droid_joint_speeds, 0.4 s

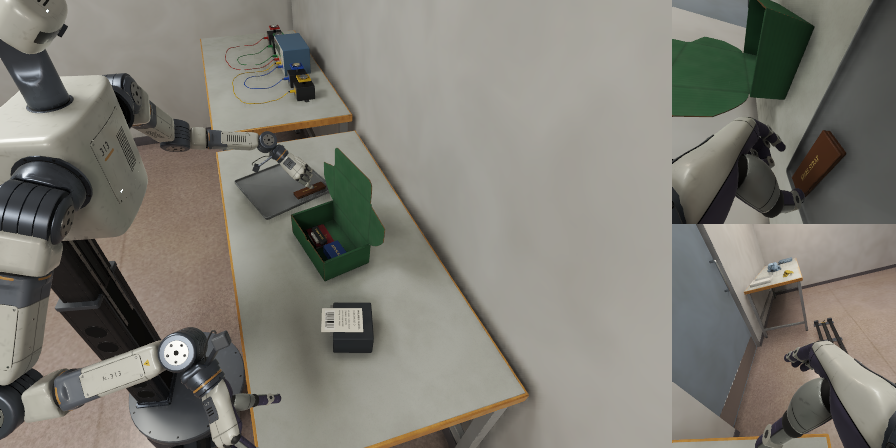R joints -24 34 13 125 -14 -71 127, 439 -495 1045, 77 -7 -64, -9 -100 0, 96, tips 15 -12 123, 21 106 124, 4 106 125, -13 107 122, -28 104 102. L joints 3 42 -2 69 89 -41 -114, 539 491 862, 53 28 -80, -47 88 0, 36, tips 15 -12 124, 15 -82 125, 6 -43 74, -10 -40 66, -21 -39 60. Torso joints 872. Base. Camera 529 -755 1807, 7 72 -69, 99 -10 0

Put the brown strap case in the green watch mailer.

[0.00, 0.00, 0.00, 0.00, 0.00, 0.00, 0.00, 0.00, 0.000, 0.000, 0.000, 0.000, 0.000, 0.000, 0.000, 0.000, 0.000, 0.000, 0.000, 0.000, 0.000, 0.000, 0.000, 0.18, -0.15, 0.00, -0.39, 0.10, -0.04, -0.37, 0.62, 0.000, 0.000, 0.000, 0.000, 0.000, 0.000, 0.000, 0.000, 0.000, 0.000, 0.000, 0.000, 0.000, 0.000, 0.000, 0.000, 0.000, 0.000, 0.000]
